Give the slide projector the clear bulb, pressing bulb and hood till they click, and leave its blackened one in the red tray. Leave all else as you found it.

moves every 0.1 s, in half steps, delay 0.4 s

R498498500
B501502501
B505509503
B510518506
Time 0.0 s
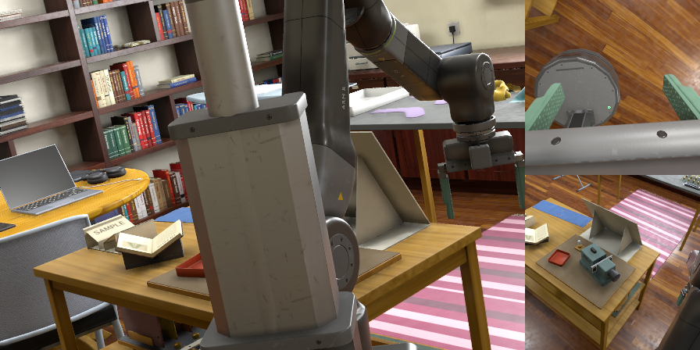C513 R575620599500600500599500486110e522501554

B515527509
B519534512
R498500500 B523541514
B526547516
B528553518
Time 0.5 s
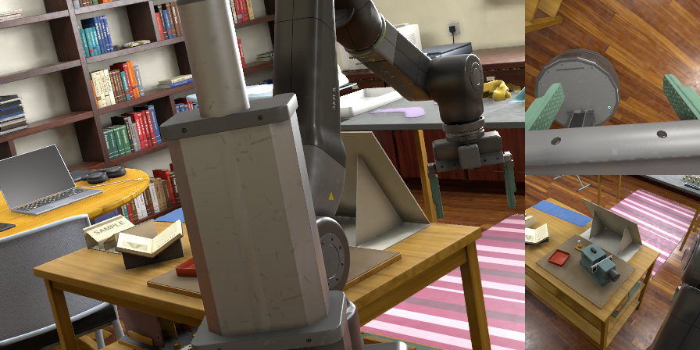C513 R569620604500600500599500487110e518501557

B530556519
B532559520
B533560521
B532559521
B531557520
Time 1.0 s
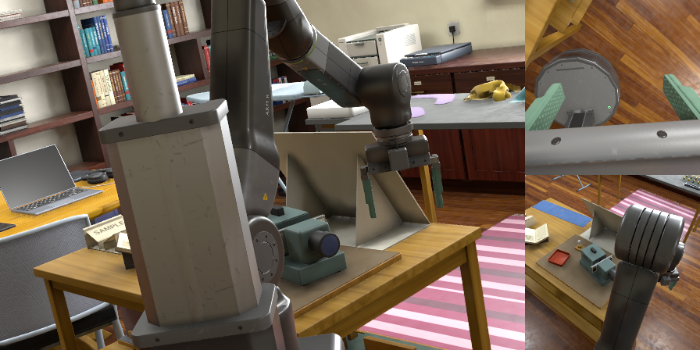C513 R540620625500600500600500493110e493501574

B530555519
B528551517
B525546515
B521539513
B517531511
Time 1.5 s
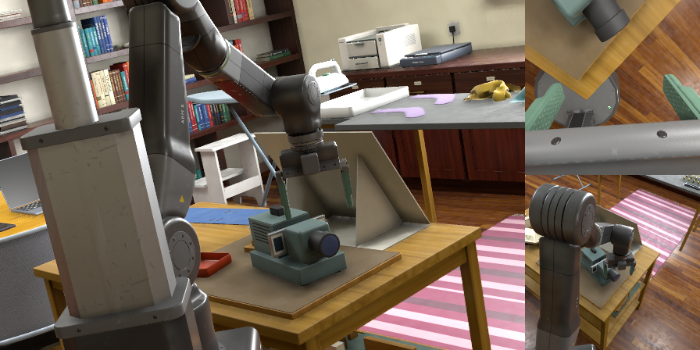C513 R501620649500600500600500501110e458501595

B513523509
B508515506
B504507502
hold
hold
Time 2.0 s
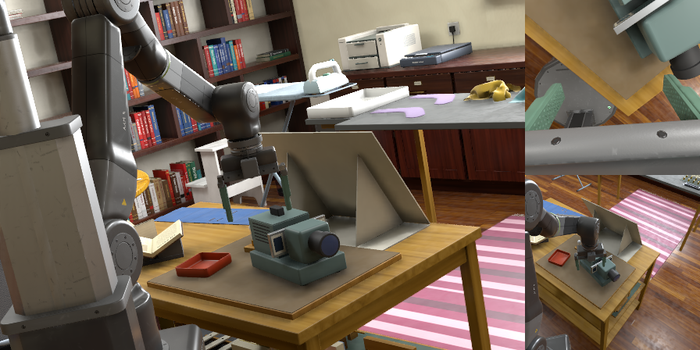C513 R473620664500600500600500506110e431501608

hold
hold
R501498516500494500460
R507496540500486500460
R510494565500478500460
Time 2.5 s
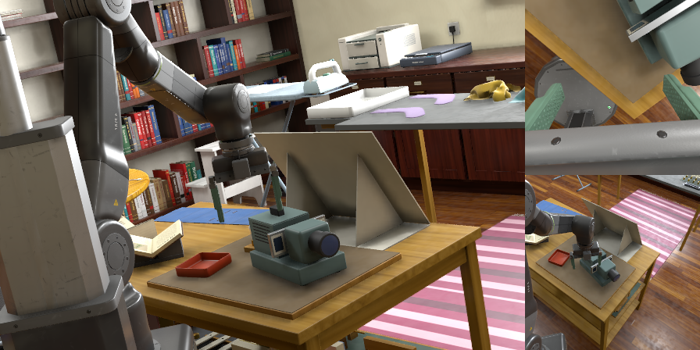C513 R470620666500600500600500507110e427501610

R513494580500470500500
R513494590500464500460
R515492592502462500467
R515492590502466498500
R513494582502470498500
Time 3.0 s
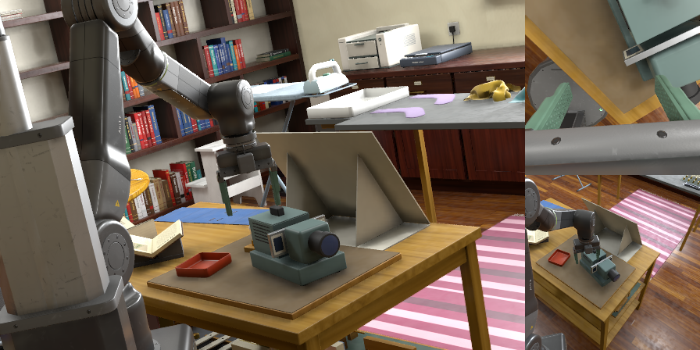C513 R471619676500600500598500519081e428503616

R509498561500480500500
R505502538500490500500
R501502516
hold
hold
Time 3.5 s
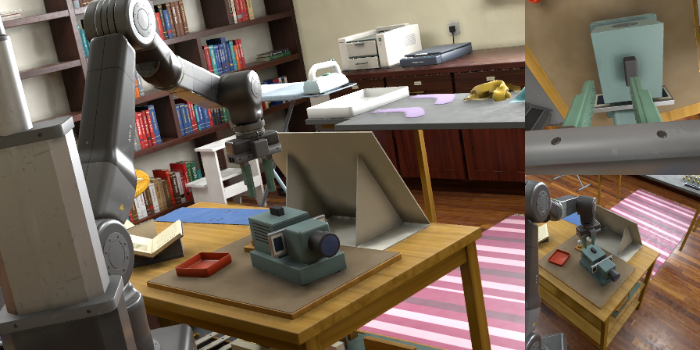C513 R476618700500600500587500549038e432513631

hold
hold
R498496498
R499496496
hold
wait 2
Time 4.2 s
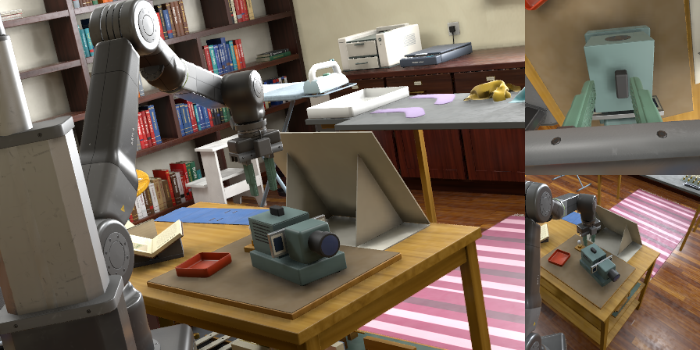C513 R476619704500600500586500551038e433516635

R512510490
R525524484502498500500
R523538484
R514544490
R505542493
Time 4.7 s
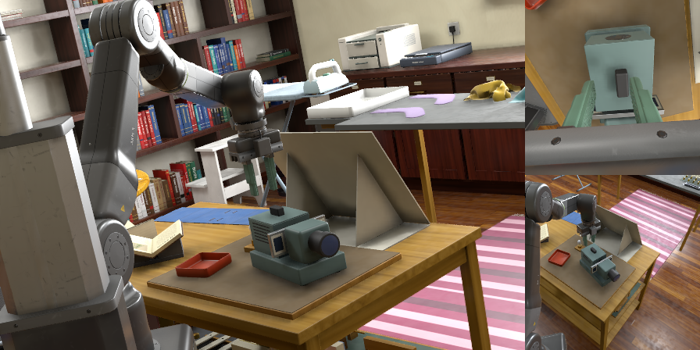C513 R476619703500600500586500551038e433515634

R501532496
R498516498
hold
hold
R498498498500500500462
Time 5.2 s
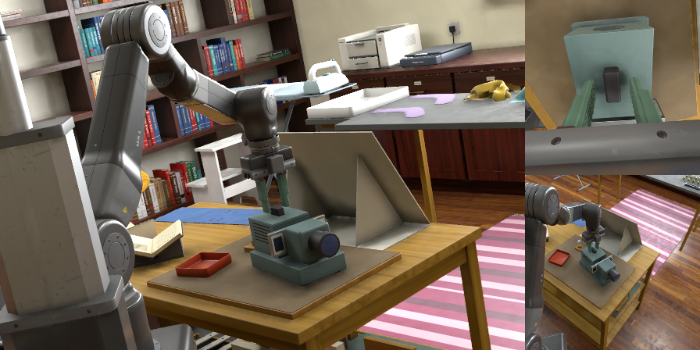C513 R481629700500600500586500552038e437519637

hold
hold
hold
hold
hold
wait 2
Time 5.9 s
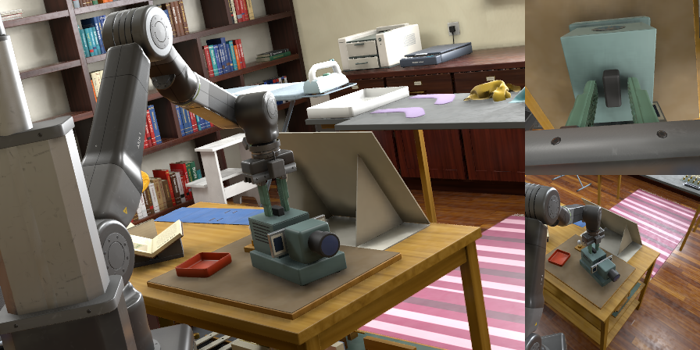C513 R481631700500600500586500552022e437519638

R498488500
R498474500
R498444500
R496426497
R489414494
R478410488
R456428475
R433460465
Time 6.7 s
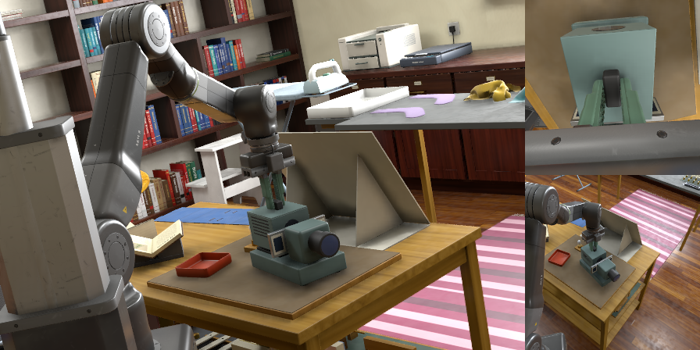C513 R481625701500600500586500552016e436517636

R420502460
R420536458
R431566465
R444582471
R463594481
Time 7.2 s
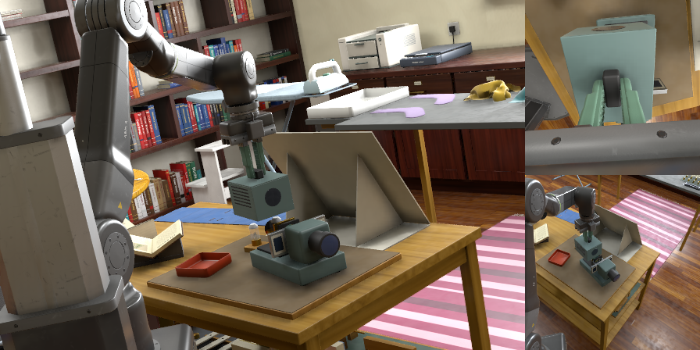C513 R472607696500600501586500552016e429508624

R476596487
R487584491
R495564495
R498540498
R500524498
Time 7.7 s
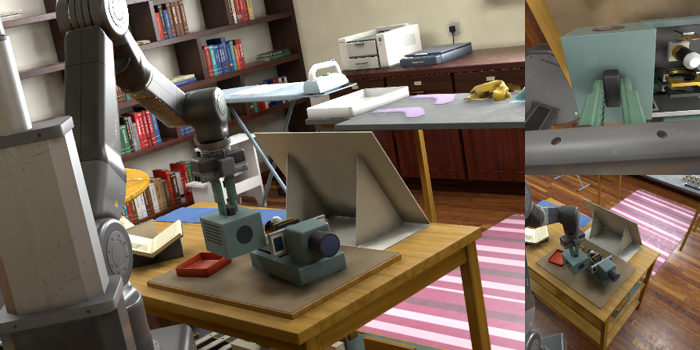C513 R456625688500600500586500552016e423507625

R500510498
hold
hold
R498498498
R498498498500500500524
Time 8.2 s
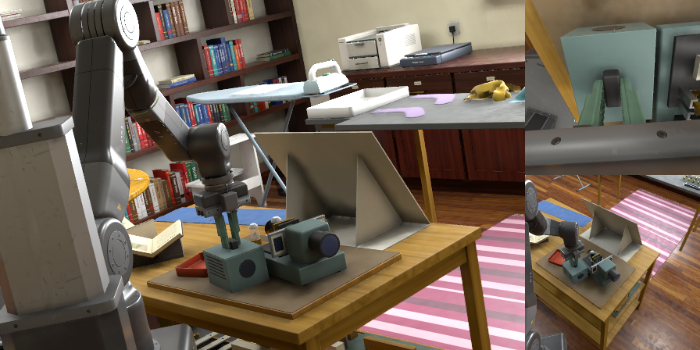C513 R454642687500600500586500552016e424513634

hold
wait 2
R500494498
R500478498
R502458500
R518448512
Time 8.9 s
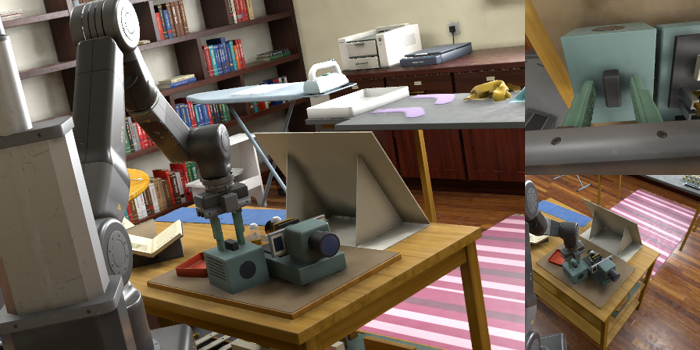C513 R454642687500600500586500552040e424513634

R540448524500500500503
R560454538
R575464547
R580478550
R575492547
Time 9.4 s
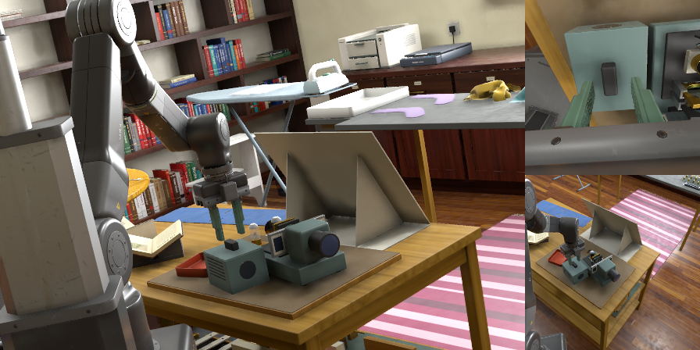C513 R456634688500600500586500552040e424511630

R554508535500500498500
R531520518
R511516506
hold
hold
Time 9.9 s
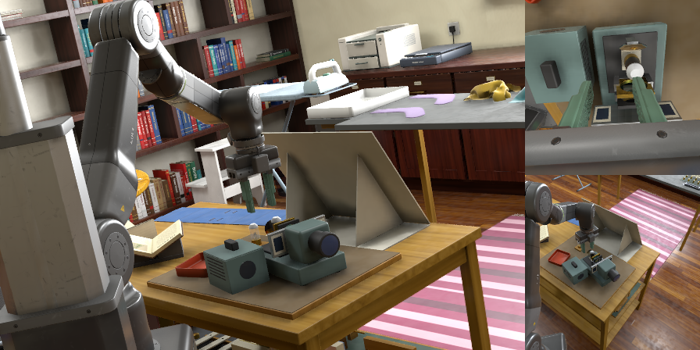C513 R475627701499600500586501552043e433517636

R498520498
R500544498
R500548498
R498536498
R498520498
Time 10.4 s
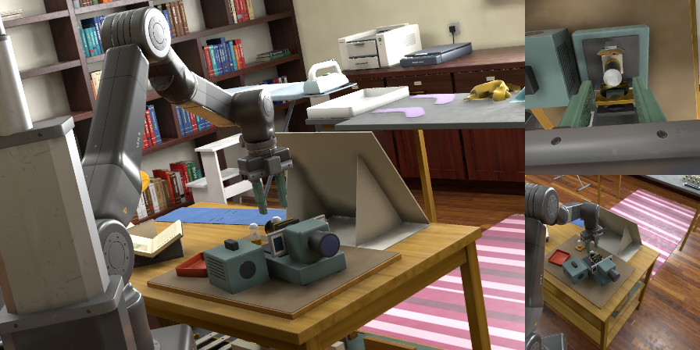C513 R480630703500600500586500552043e436520639

hold
hold
R498496498500500500475
hold
hold
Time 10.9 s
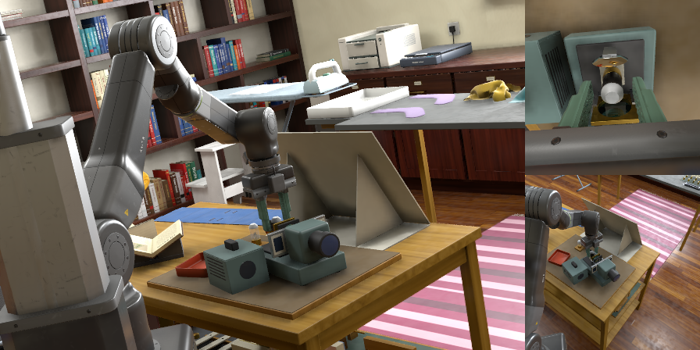C513 R480640703500600500586500552043e438524643

hold
hold
hold
hold
R498498498500500500495
hold
